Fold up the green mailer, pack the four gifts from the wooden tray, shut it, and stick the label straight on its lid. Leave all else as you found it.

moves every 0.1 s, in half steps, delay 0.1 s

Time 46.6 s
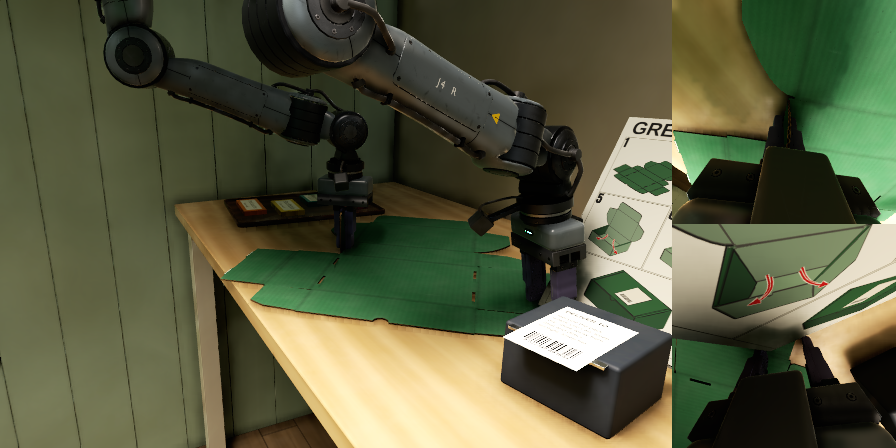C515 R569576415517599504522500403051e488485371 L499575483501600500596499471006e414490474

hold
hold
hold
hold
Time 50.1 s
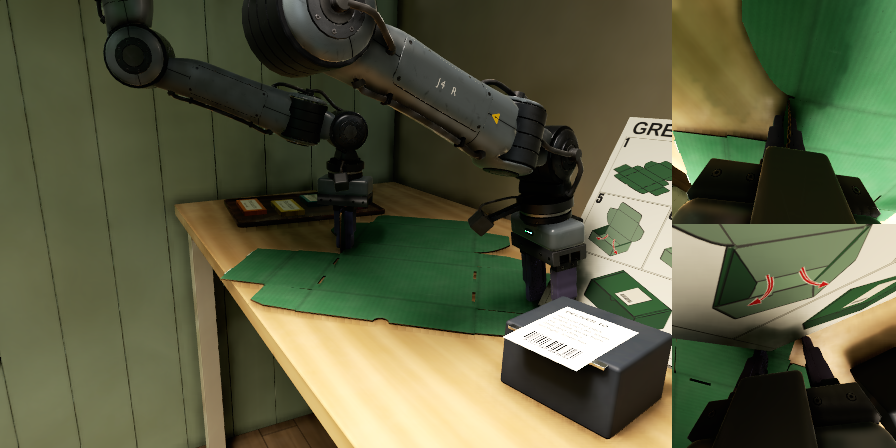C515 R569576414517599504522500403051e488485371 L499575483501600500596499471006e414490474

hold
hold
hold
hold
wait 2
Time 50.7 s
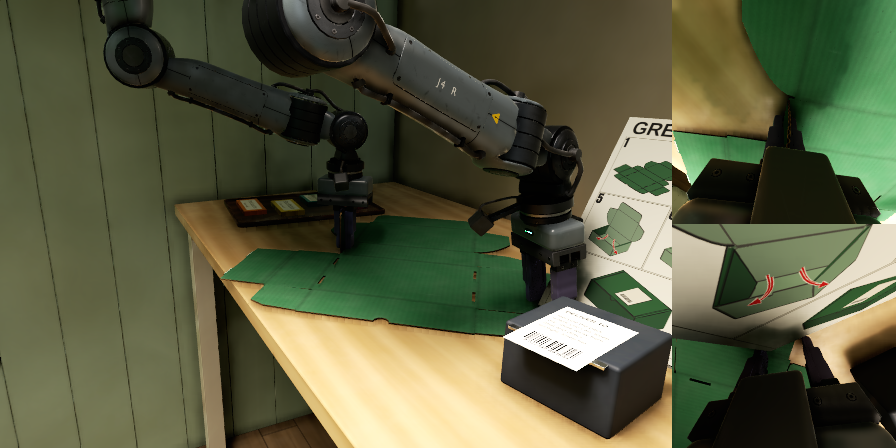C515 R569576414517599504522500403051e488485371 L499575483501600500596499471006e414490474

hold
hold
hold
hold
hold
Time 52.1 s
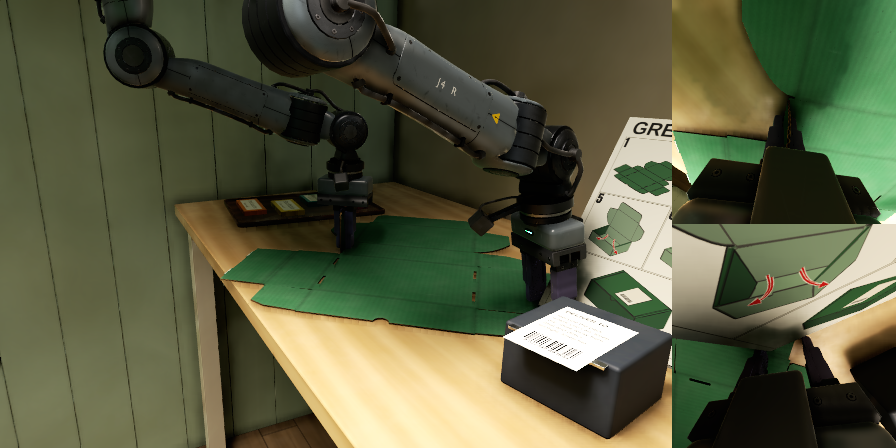C515 R569576414517599504522500403051e488485371 L499575483501600500596499471006e414490474

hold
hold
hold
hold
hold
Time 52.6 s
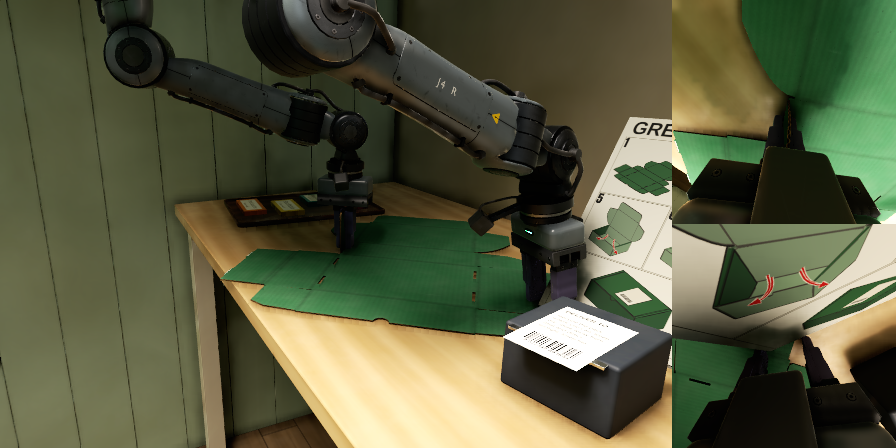C515 R569576414517599504522500403051e488485371 L499575483501600500596499471006e414490474

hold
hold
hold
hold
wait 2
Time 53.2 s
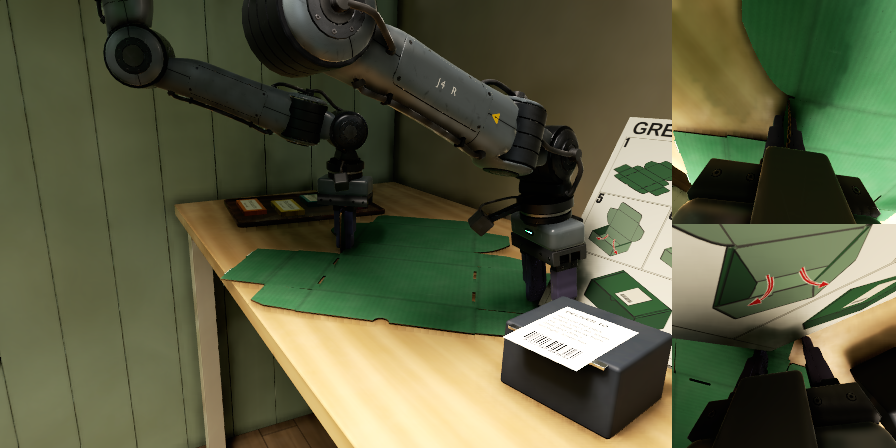C515 R569576414517599504522500403051e488485371 L499575483501600500596499471006e414490474

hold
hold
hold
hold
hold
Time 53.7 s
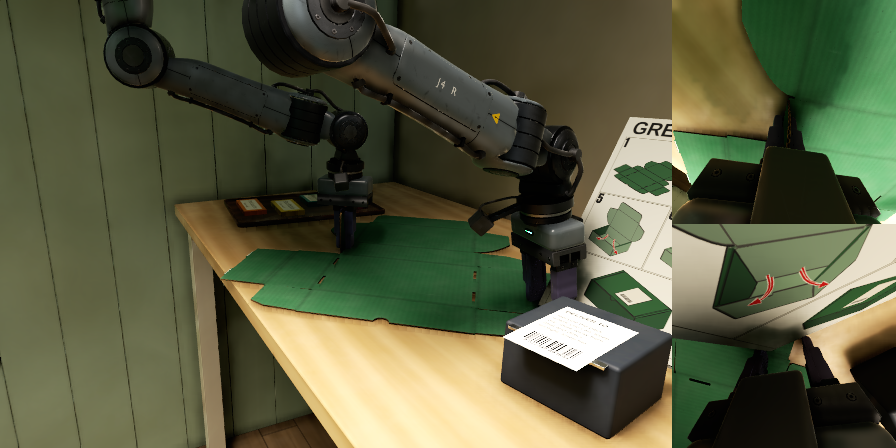C515 R569576414517599504522500403051e488485371 L499575483501600500596499471006e414490474

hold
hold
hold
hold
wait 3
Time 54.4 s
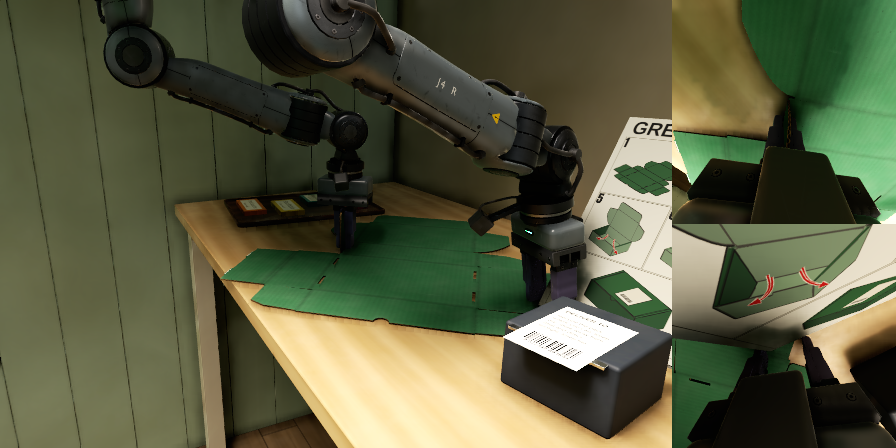C515 R569576414517599504522500403051e488485371 L499575483501600500596499471006e414490474

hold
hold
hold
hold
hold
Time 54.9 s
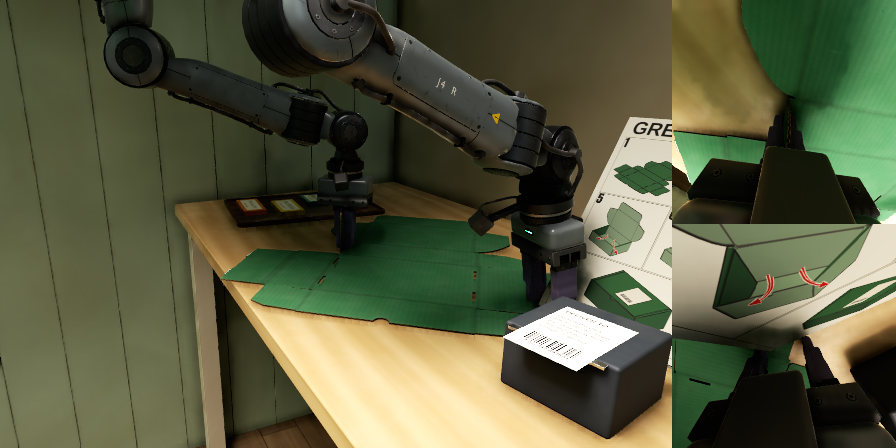C515 R569576414517599504522500403051e488485371 L499575483501600500596499471006e414490474

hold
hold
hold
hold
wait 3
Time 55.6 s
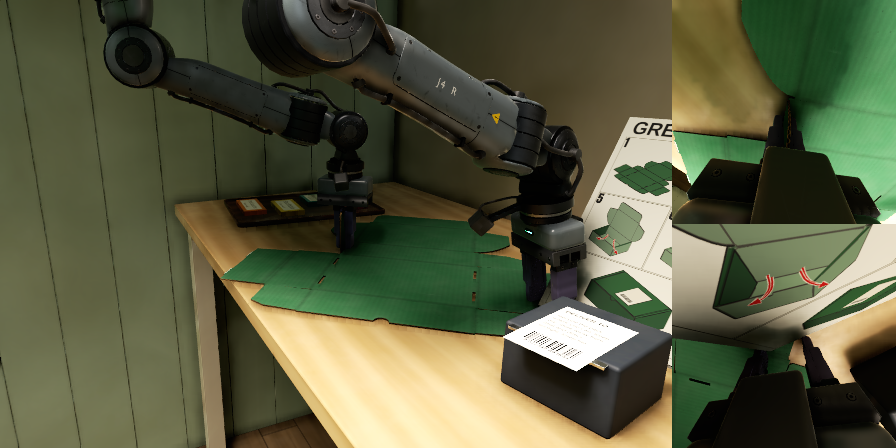C515 R569576414517599504522500403051e488485371 L499575483500600500596499471006e414490474

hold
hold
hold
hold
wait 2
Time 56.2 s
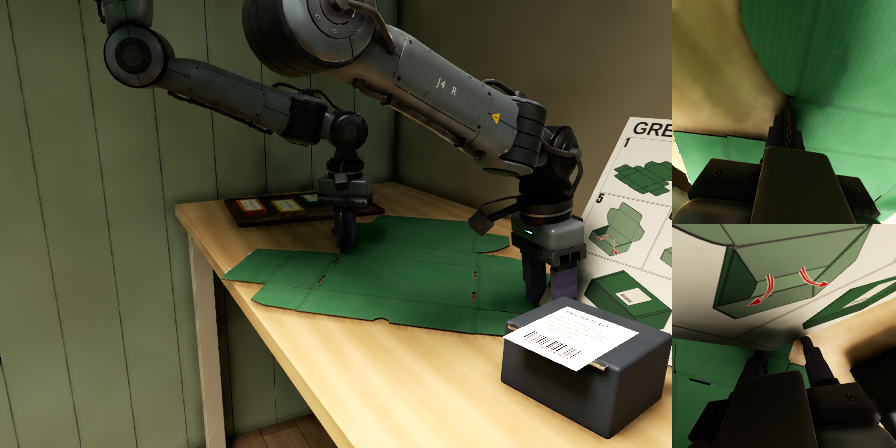C515 R569576414517599504522500403051e488485371 L499575483500600500596499471006e414490474

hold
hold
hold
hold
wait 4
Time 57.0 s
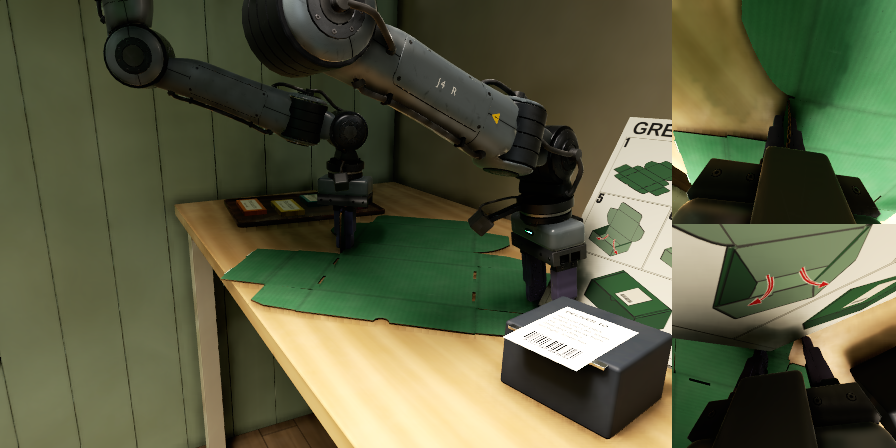C515 R569576414517599504522500403051e488485371 L499575483500600500596500471006e414490474

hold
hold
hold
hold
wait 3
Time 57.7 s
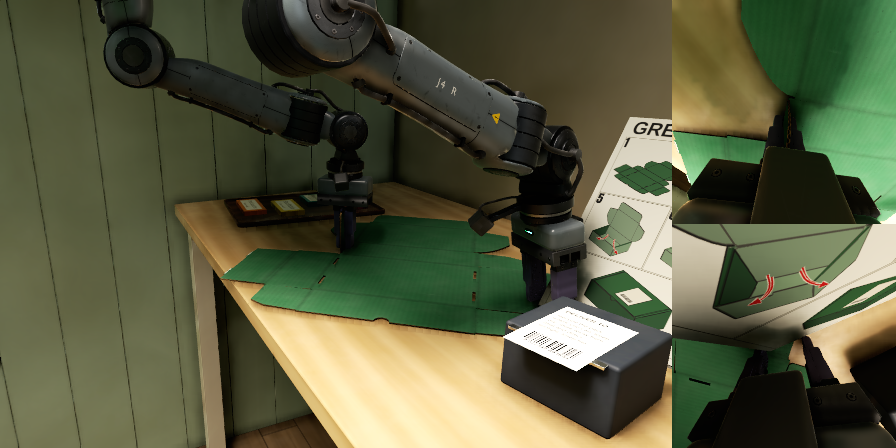C515 R569576414517599504522500403051e488485371 L499575483501600500596499471006e414490474

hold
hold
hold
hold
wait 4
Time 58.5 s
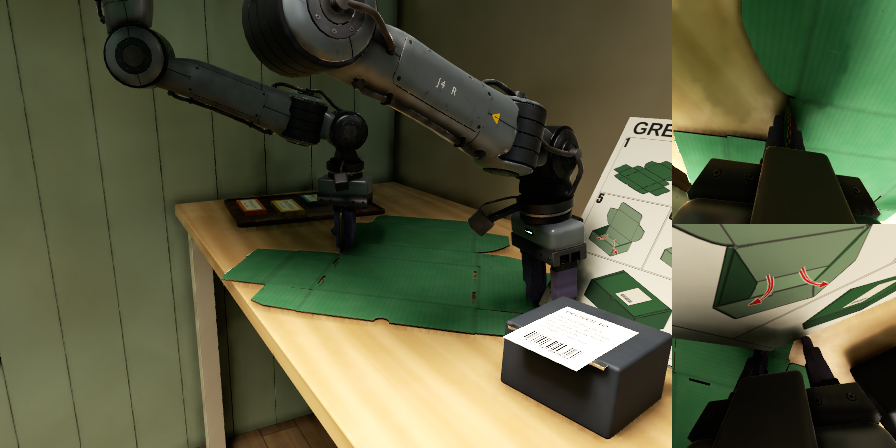C515 R569576414517599504522500403051e488485371 L499575483500600500596500471006e414490474

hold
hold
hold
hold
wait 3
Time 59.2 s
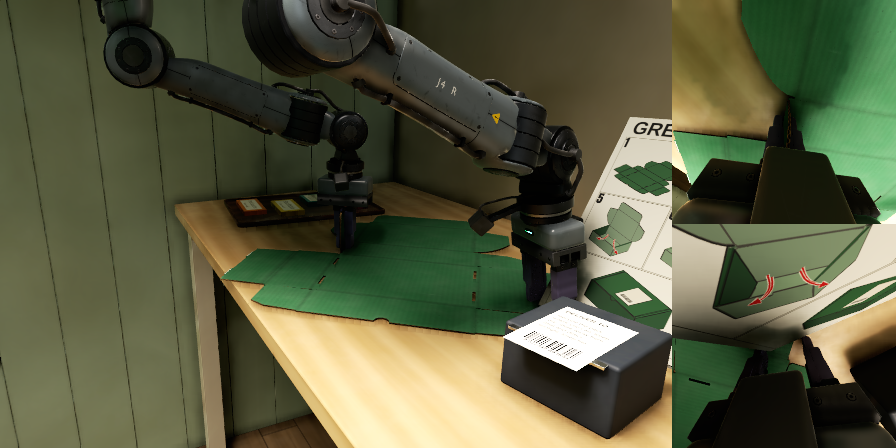C515 R569576414517599504522500403051e488485371 L499575483500600500596500471006e414490474

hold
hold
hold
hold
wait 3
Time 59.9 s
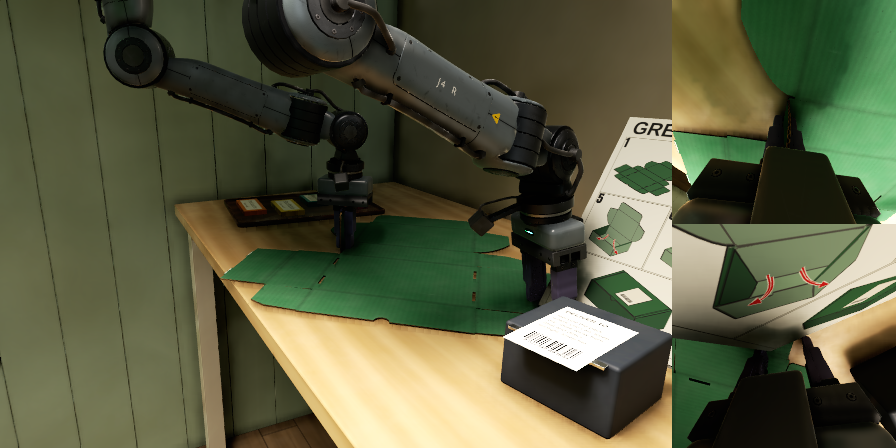C515 R569576414517599504522500403051e488485371 L499575483500600500596500471006e414490474

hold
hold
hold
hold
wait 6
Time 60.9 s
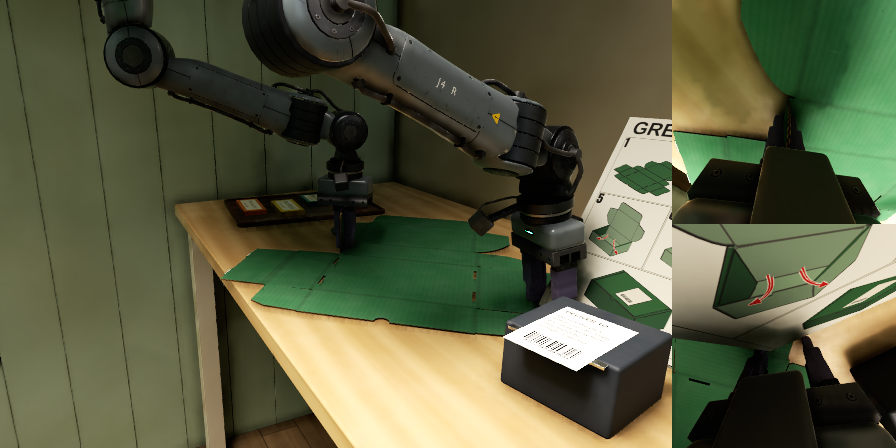C515 R569576414517599504522500403051e488485371 L499575483500600500596500471006e414490474

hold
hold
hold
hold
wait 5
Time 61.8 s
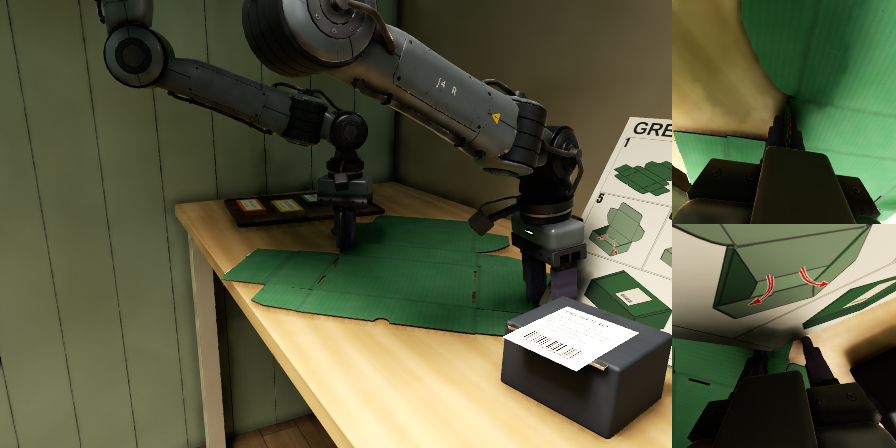C515 R569576414517599504522500403051e488485371 L499575483500600500596500471006e414490474

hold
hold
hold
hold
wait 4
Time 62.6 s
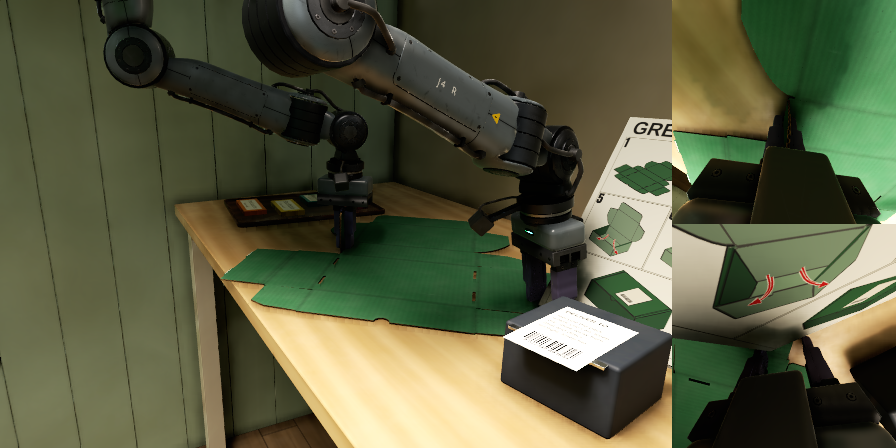C515 R569576414517599504522500403051e488485371 L499575483500600500596500471006e414490474

L498502504
hold
L500500504
R502500496 L498500504
hold
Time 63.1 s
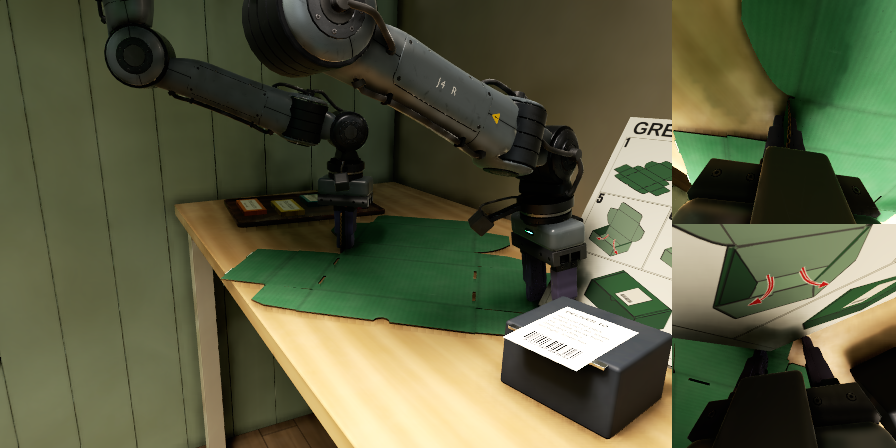C515 R569576414517599504522500403051e488485371 L500575484500600500596500471006e415490474

hold
hold
hold
hold
hold
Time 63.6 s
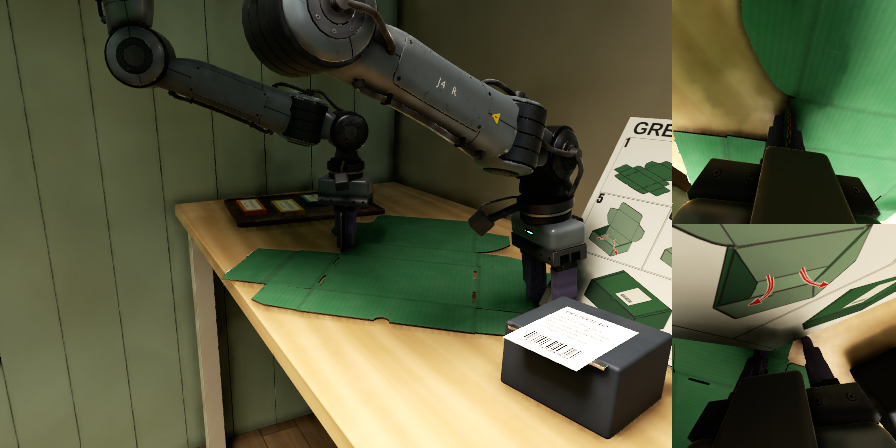C515 R569576414517599504522500403051e488485371 L500575484501600500596499471006e415490474

hold
hold
hold
hold
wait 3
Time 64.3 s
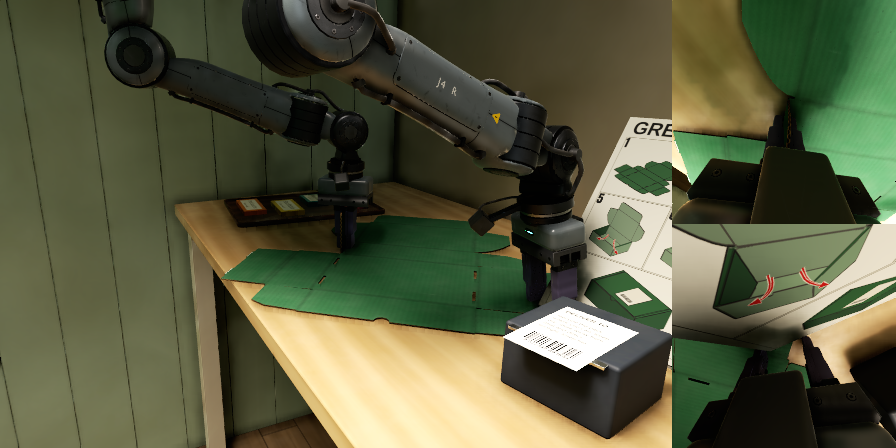C515 R569576414517599504522500403051e488485371 L500575484501600500596499471006e415490474

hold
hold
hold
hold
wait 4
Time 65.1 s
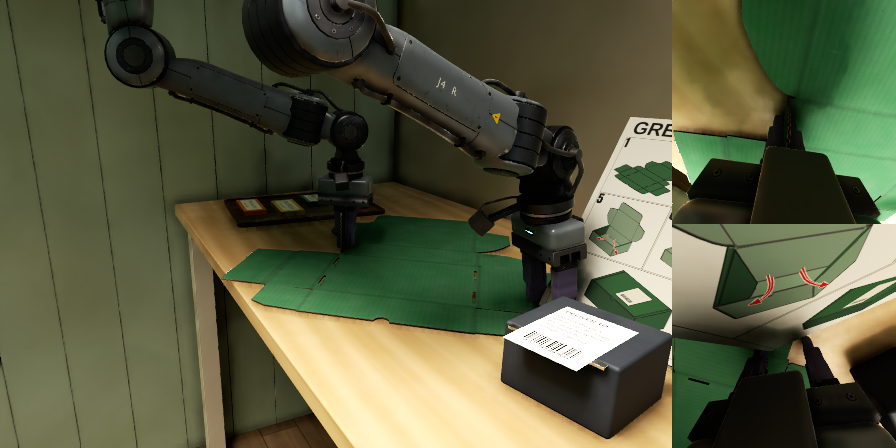C515 R569576414517599504522500403051e488485371 L500575484501600500596499471006e415490474

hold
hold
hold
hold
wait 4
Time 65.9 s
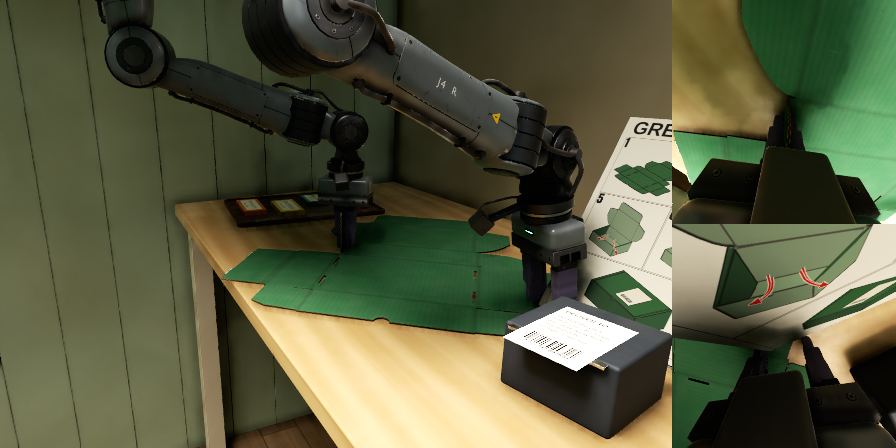C515 R569576414517599504522500403051e488485371 L500575484501600500596499471006e415490474

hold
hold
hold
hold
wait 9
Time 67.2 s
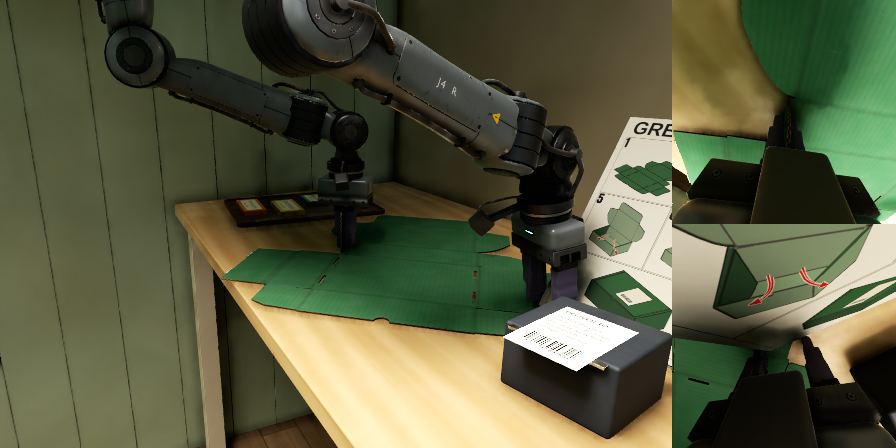C515 R569576414517599504522500403051e488485371 L500575484501600500596499471006e415490474

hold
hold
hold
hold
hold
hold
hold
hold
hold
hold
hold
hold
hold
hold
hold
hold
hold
R502500498
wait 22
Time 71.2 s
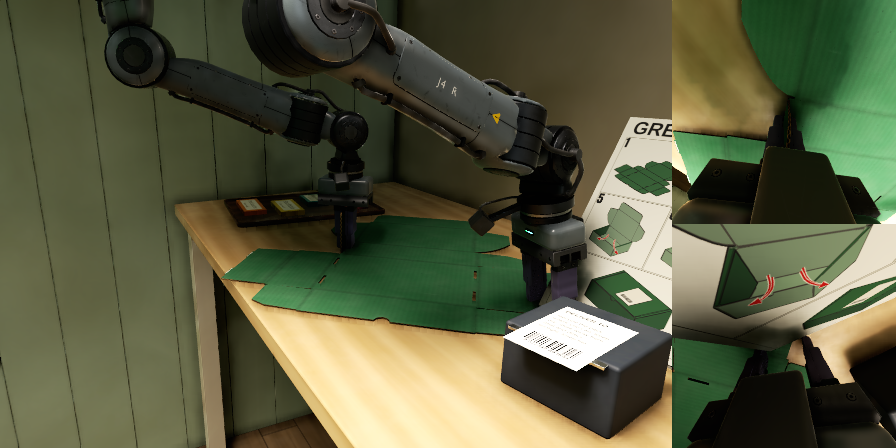C515 R569576414517599504522500403051e488485371 L500575484501600500596499471006e415490474

hold
hold
hold
hold
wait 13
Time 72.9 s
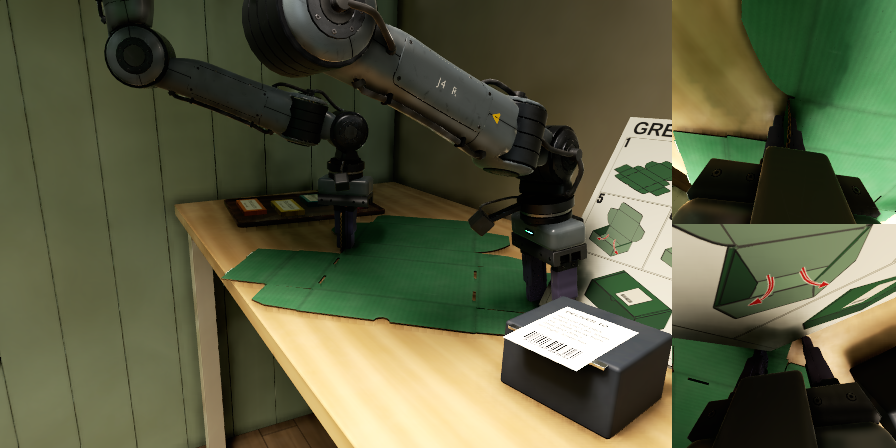C515 R569576414517599504522500403051e488485371 L500575484501600500596499471006e415490474

hold
hold
hold
hold
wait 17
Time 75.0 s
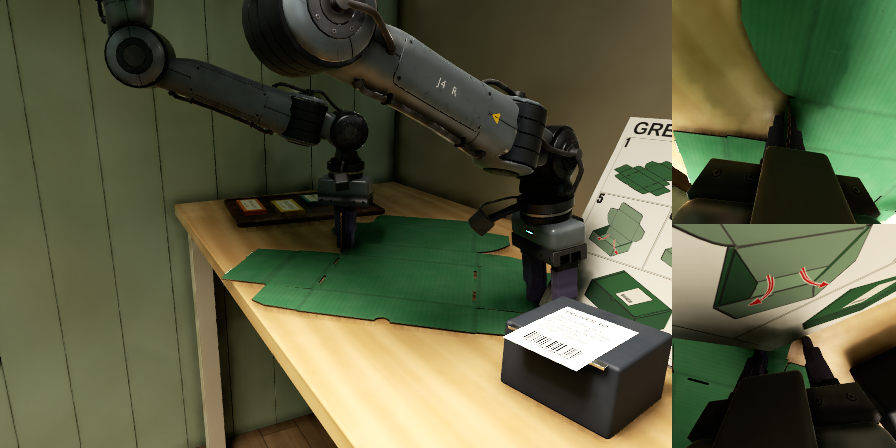C515 R569576414517599504522500403051e488485371 L500576484500600500596500471006e415490474

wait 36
L498500502
hold
R502500496 L500500504
hold
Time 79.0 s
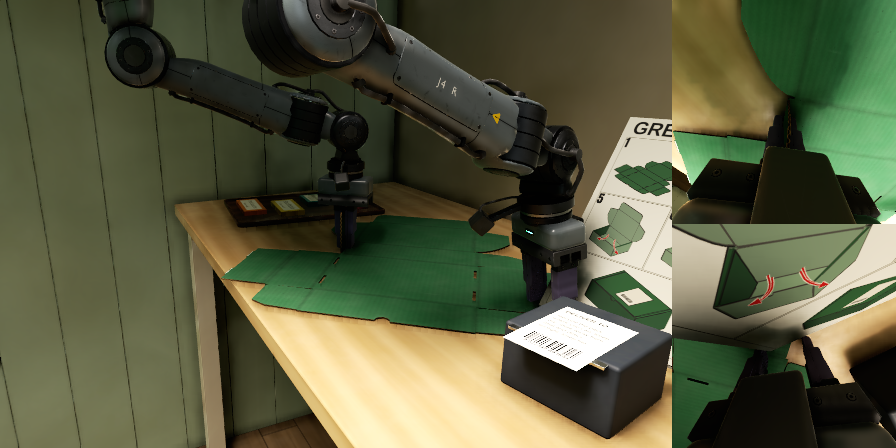C515 R569576414517599504522500403051e488485371 L500575484500600500596500471006e415490474

hold
hold
hold
hold
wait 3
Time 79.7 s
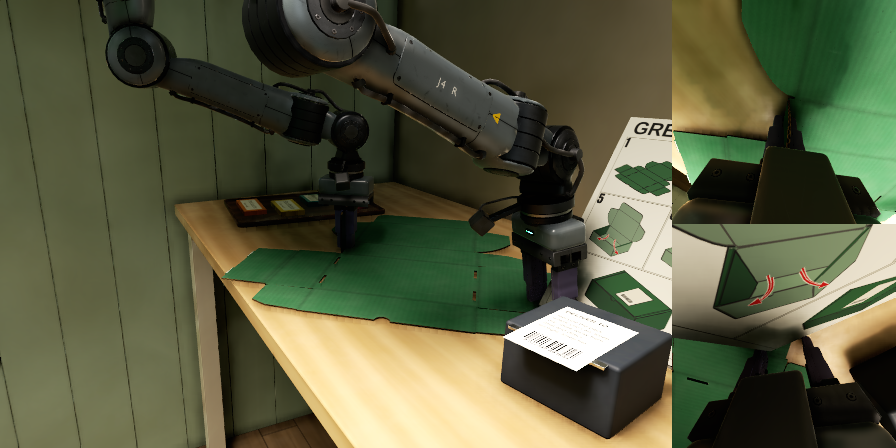C515 R569575414517599504522500403051e488485371 L500575484500600500596500471006e415490474

hold
hold
hold
hold
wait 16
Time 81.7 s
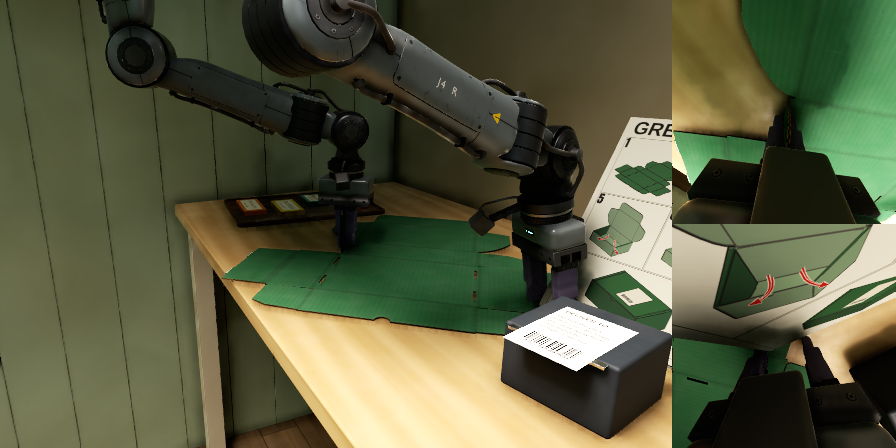C515 R569575414517599504522500403051e488485371 L500575484500600500596500471006e415490474

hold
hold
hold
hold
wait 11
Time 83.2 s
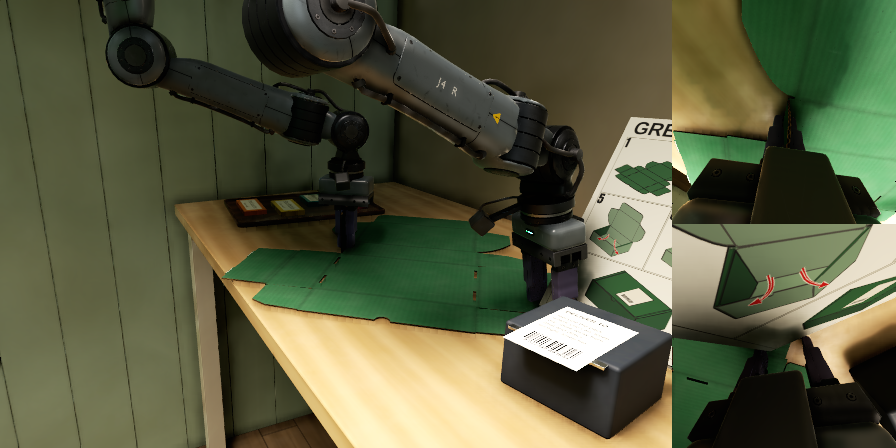C515 R569575414517599504522500403051e488485371 L500575484500600500596500471006e415490474

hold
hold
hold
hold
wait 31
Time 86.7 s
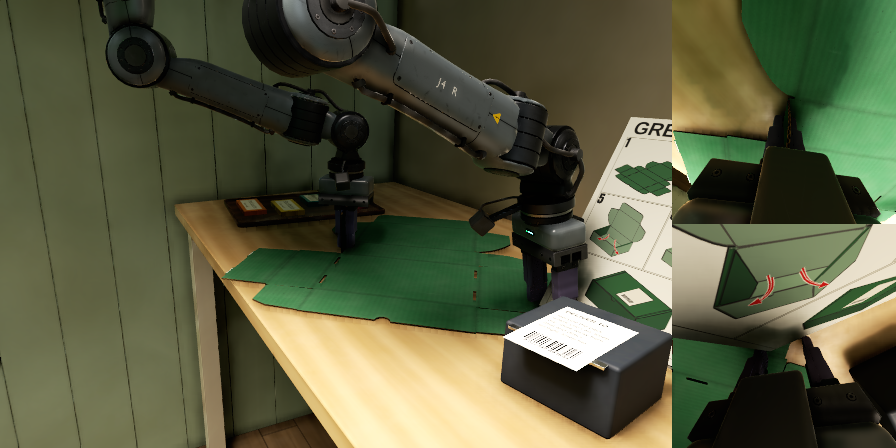C515 R569575414517599504522500403051e488485371 L500575484500600500596500471006e415490474

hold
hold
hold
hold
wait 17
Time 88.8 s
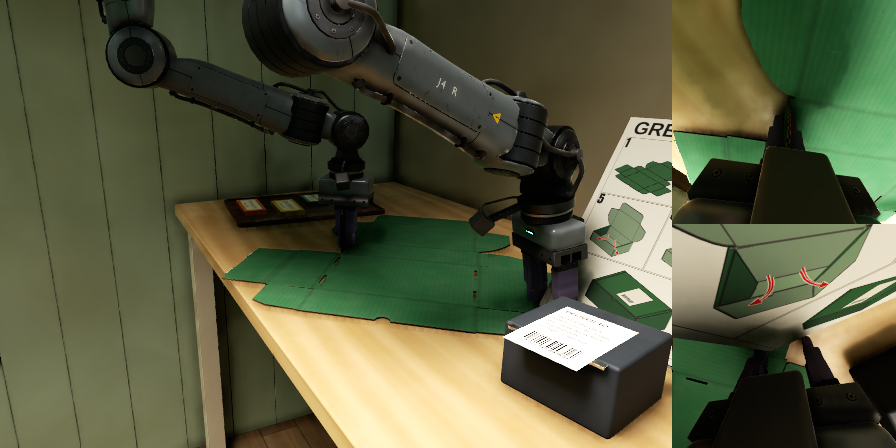C515 R569575414517599504522500403051e488485371 L500575484500600500596500471006e415490474

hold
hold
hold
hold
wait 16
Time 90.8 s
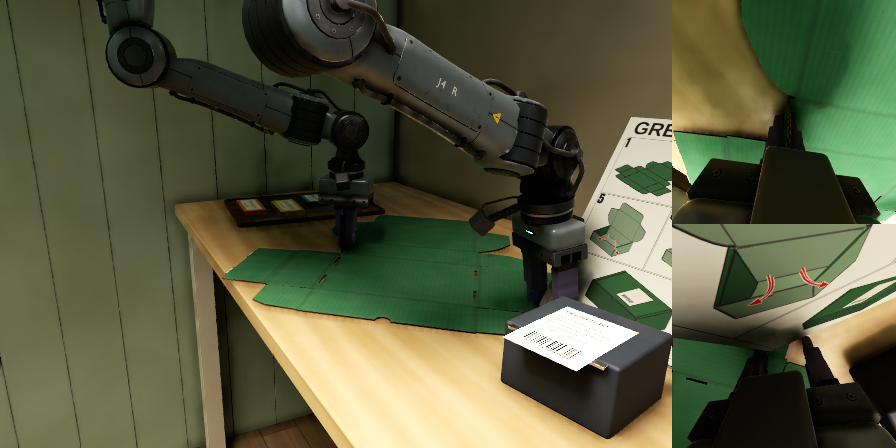C515 R569575414517599504522500403051e488485371 L500575484500600500596500471006e415490474

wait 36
R502500498
L498500502
L498500504
R502500496
L498502504
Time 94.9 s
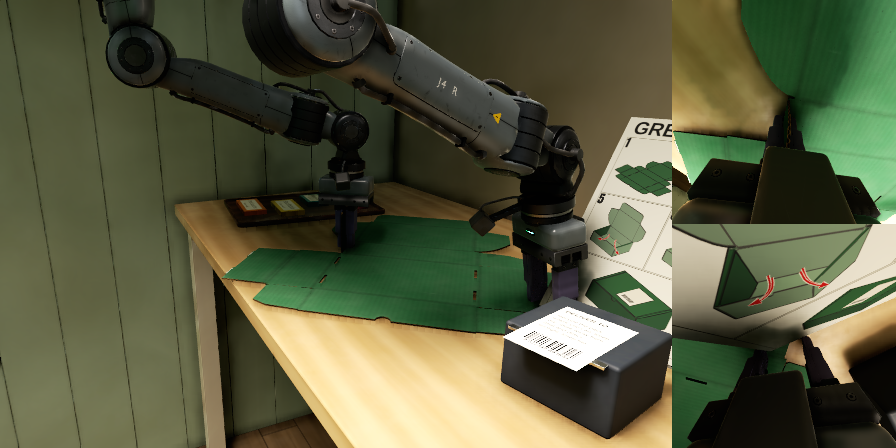C515 R569575414517599504522500403051e488485371 L500575484500600500596499471006e415490474

hold
hold
L498500502
hold
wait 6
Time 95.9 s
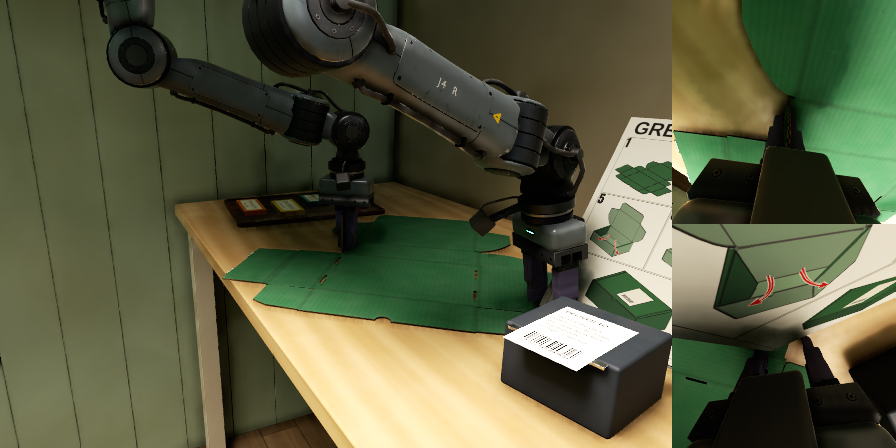C515 R569575414517599504522500403051e488485371 L500576485500600500596500471006e415490474

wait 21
R502500498
hold
hold
hold
hold
hold
hold
hold
hold
hold
hold
hold
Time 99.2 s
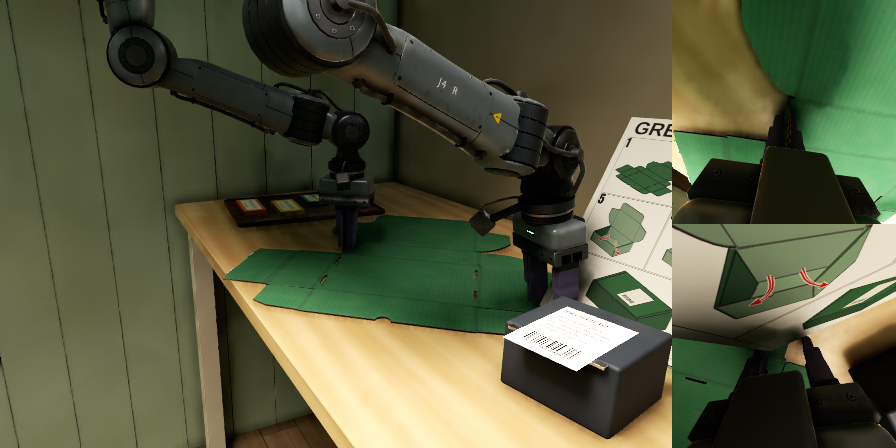C515 R569575414517599504522500403051e488485371 L500576485500600500596500471006e415490474

hold
hold
hold
hold
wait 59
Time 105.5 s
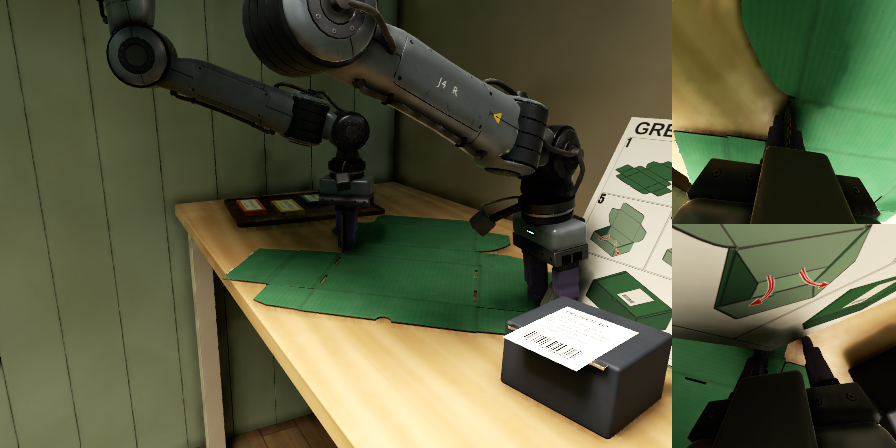C515 R569575414517599504522500403050e488485371 L500576485500600500596500471006e415490474

hold
hold
hold
hold
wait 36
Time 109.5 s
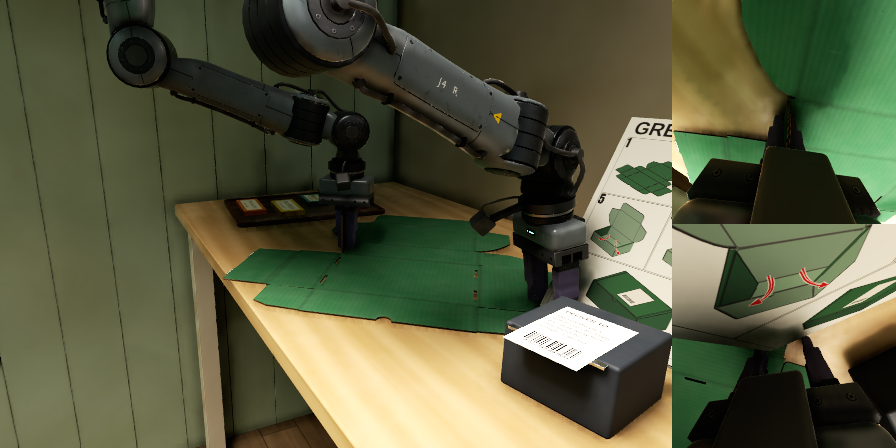C515 R569575414517599504522500403050e488485371 L500576485500600500596500471006e415490474

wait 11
L498500502
hold
L500500504
R502500496
hold
hold
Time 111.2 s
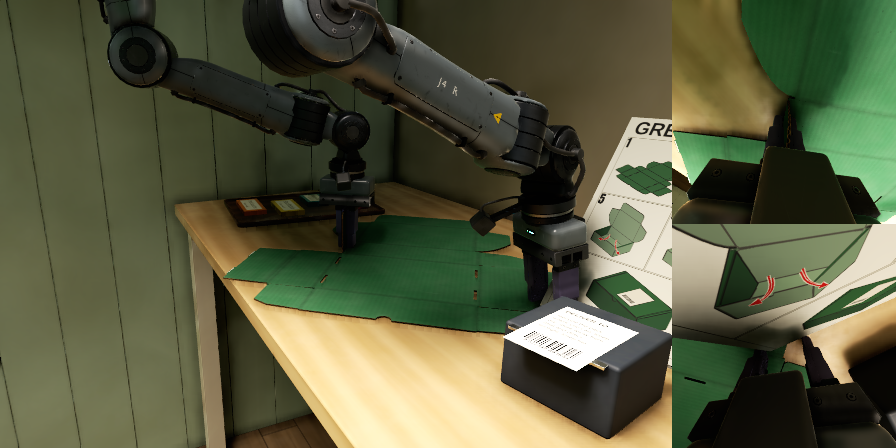C515 R569575414517599504522500403051e488485371 L500576485500600500596500471006e416490474

hold
hold
hold
hold
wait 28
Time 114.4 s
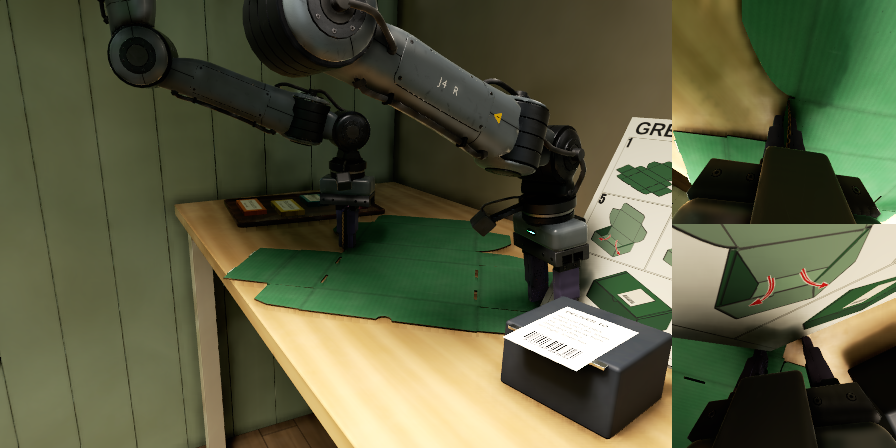C515 R569575414517599504522500403051e488485371 L501576485500600500596500471006e416490474

hold
hold
hold
hold
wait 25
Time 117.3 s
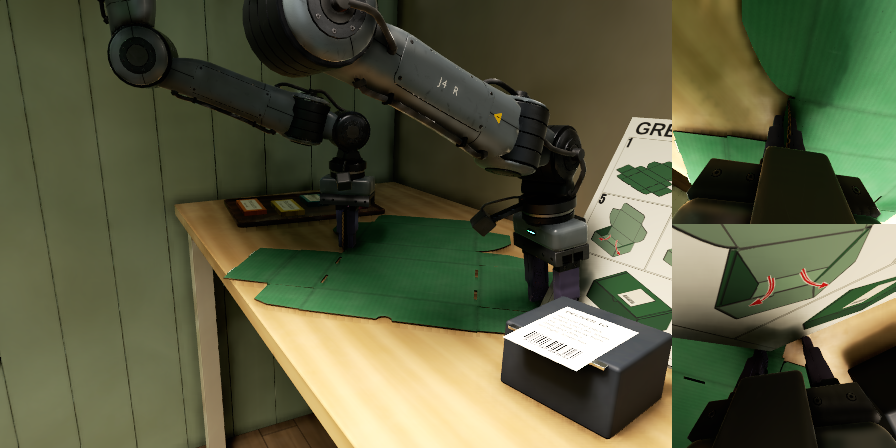C515 R569575414517599504522500403051e488485371 L501576485500600500596500471006e416490474

hold
hold
hold
hold
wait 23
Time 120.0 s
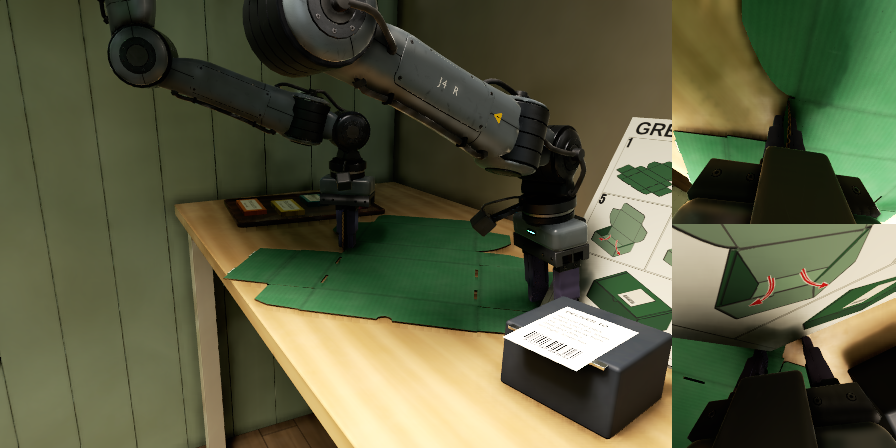C515 R569575414517599504522500403051e488485371 L501576485500600500596500471006e416490474

hold
hold
hold
hold
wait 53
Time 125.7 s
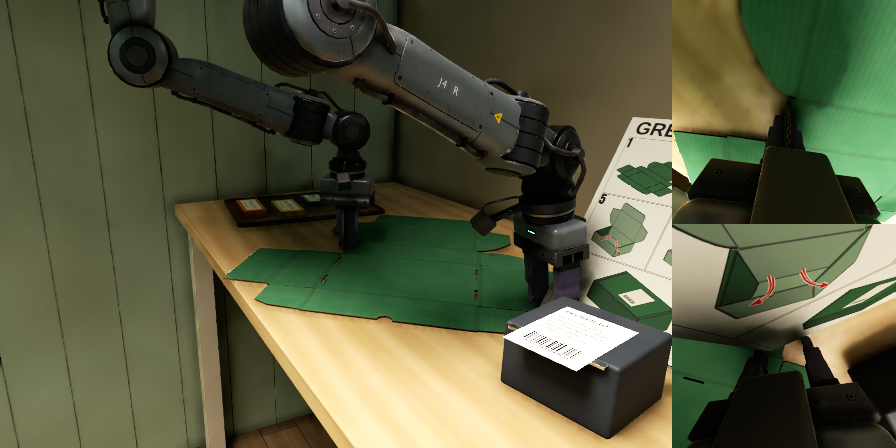C515 R569575414517599504522500403050e488485371 L501576485500600500596500471006e416490474

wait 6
L498500502
hold
L498500504
hold
L498500504
hold
hold
hold
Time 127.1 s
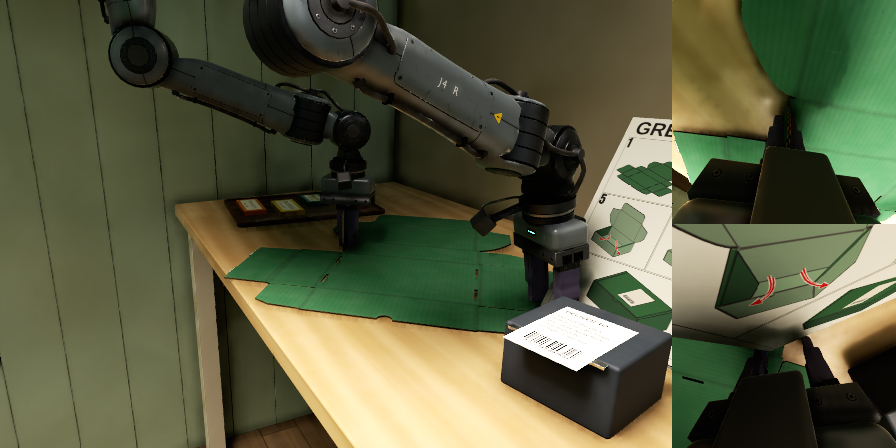C515 R569575414517599504522500403051e488485371 L501575486500600500596500471006e416490475

hold
hold
hold
hold
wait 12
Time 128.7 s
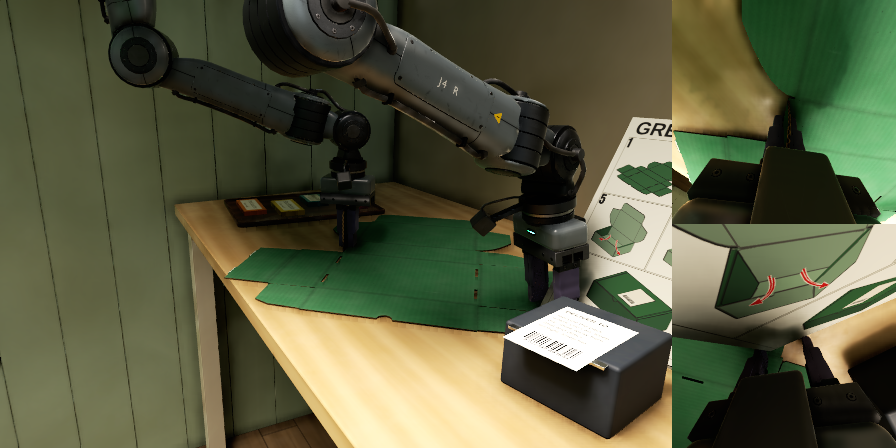C515 R569575414517599504522500403051e488485371 L501575486501600500596499471006e416490475

hold
hold
hold
hold
hold
hold
R502500496
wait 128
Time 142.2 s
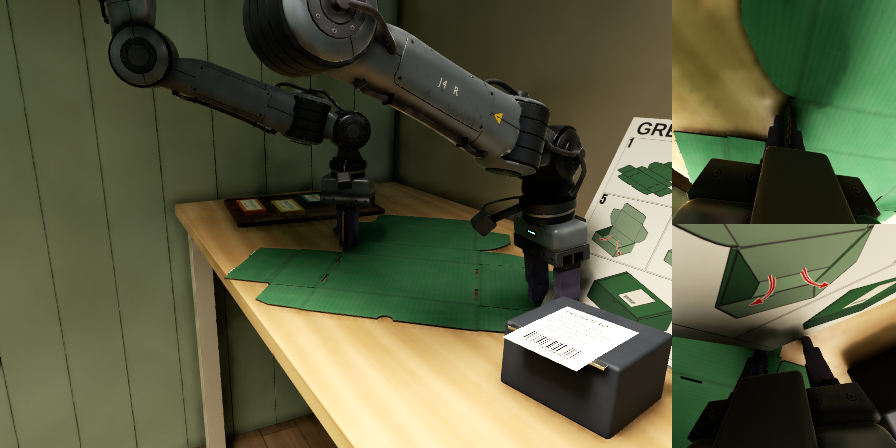C515 R569575413517599504522500403050e488485371 L501575486500600500596500471006e416490475

hold
hold
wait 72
L500502502
L500500504
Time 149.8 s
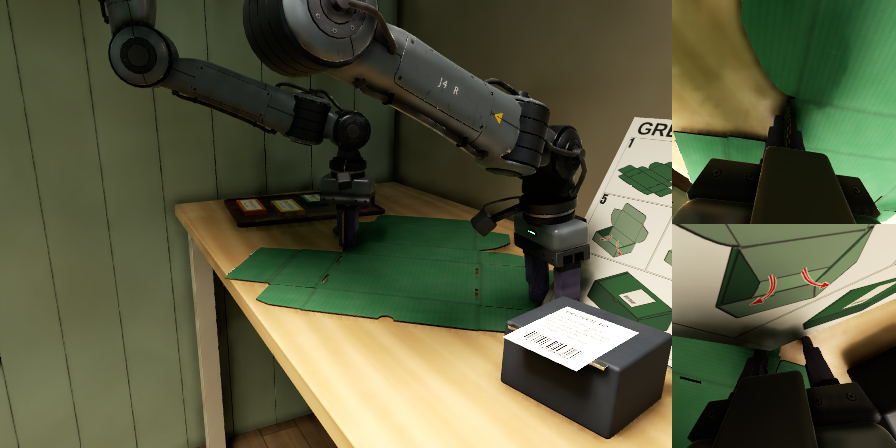C515 R569575413517599504522500403050e488485371 L501576486500600500596500471007e416490475

L500500504
hold
hold
hold
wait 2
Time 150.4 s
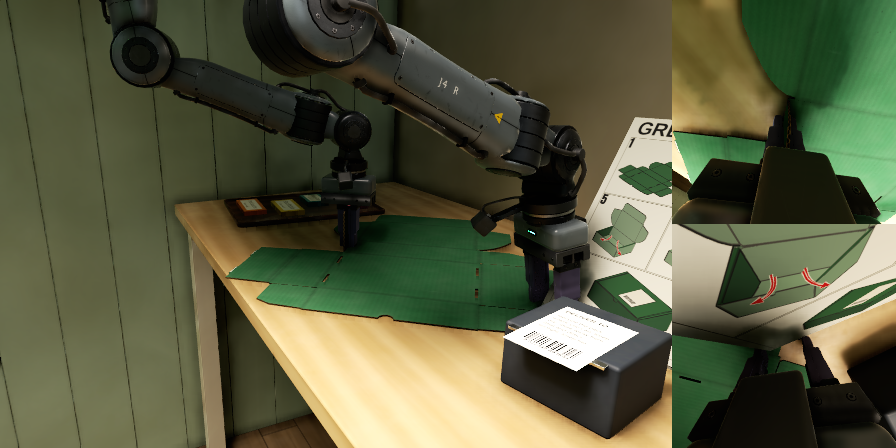C515 R569575413517599504522500403050e488485371 L501575486500600500596500471006e416490475

hold
hold
hold
hold
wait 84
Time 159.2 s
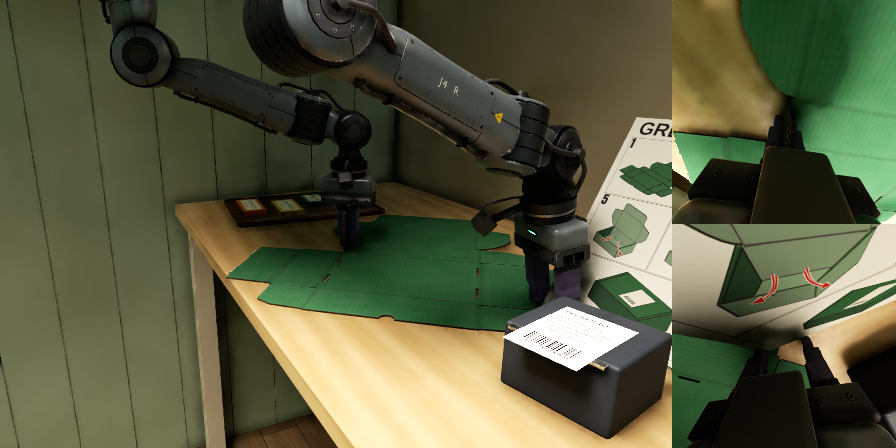C515 R569575413517599504522500402050e488485371 L501575486500600500596500472007e416490475

hold
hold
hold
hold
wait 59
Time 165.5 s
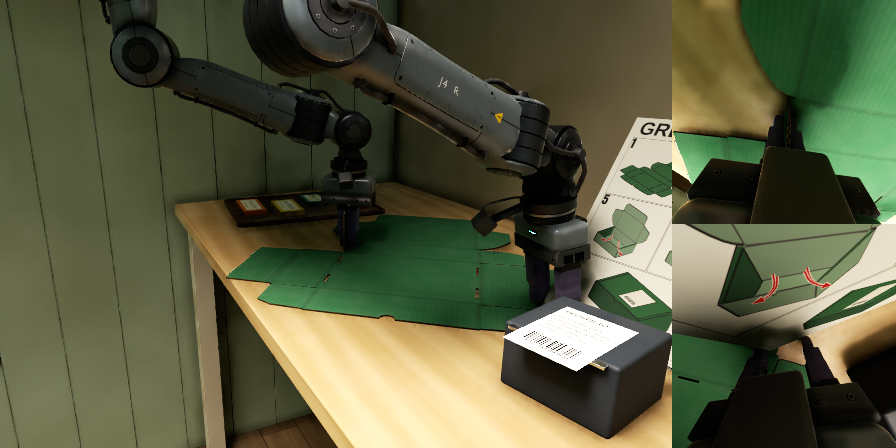C515 R569575413517598504522500402050e488485371 L501575486500600500596500472007e416490475

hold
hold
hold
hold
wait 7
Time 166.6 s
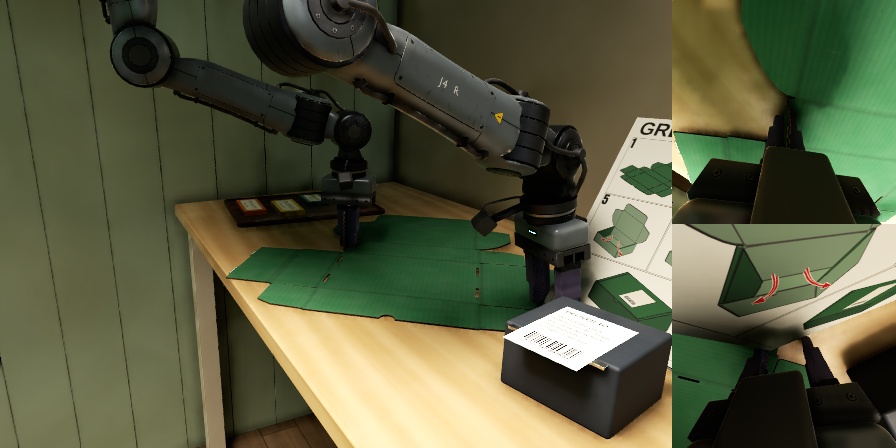C515 R569575413517598504522500402050e488485371 L501575486500600500596500472007e416490475

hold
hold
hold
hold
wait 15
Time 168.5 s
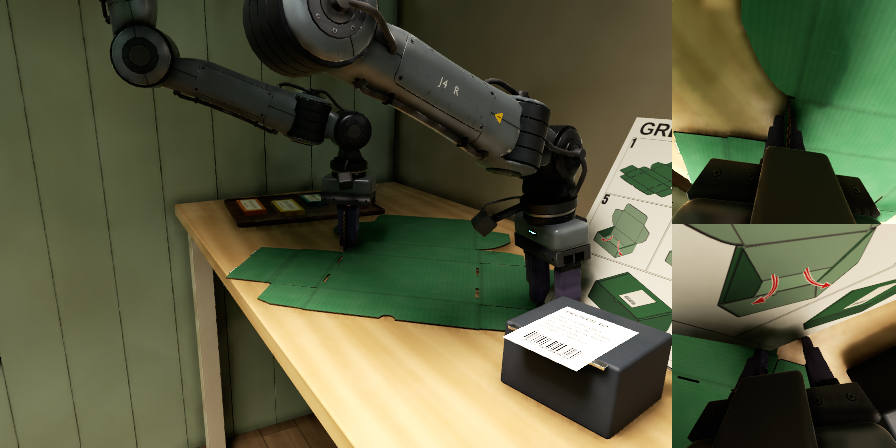C515 R569575413517598504522500402050e488485371 L501576486500600500596500472007e416490475

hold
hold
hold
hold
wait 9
